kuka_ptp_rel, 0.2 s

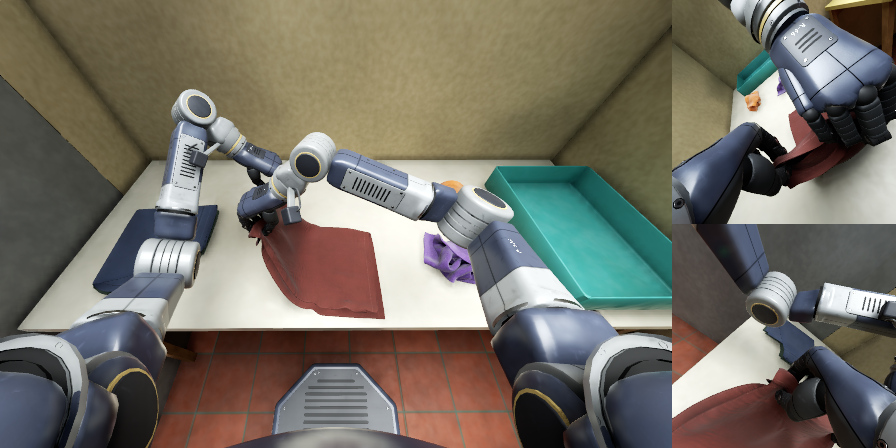R joints 3 76 -72 81 85 -64 -18, 422 171 192, 0 10 -100, 0 100 10, 2, tips 15 42 122, 16 60 126, 3 58 125, -13 54 122, -28 54 110. L joints 22 63 -26 64 67 -111 -66, 550 170 192, -1 0 -100, 0 100 0, 0, tips 14 -44 122, 19 -59 126, 4 -58 126, -12 -51 122, -28 -53 110. Torso joints 566. Base. Head 0 52. Camera 110 1 620, 62 0 -79, 0 -100 0

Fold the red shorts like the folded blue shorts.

R: PTP_REL {A1 -0.04, A2 0.04, A3 0.07, A4 -0.15, A5 0.22, A6 -0.21, A7 -0.34}
R: GRIP(0.0)
L: PTP_REL {A1 -0.04, A2 -0.01, A3 0.06, A4 0.02, A5 -0.05, A6 -0.03, A7 0.01}
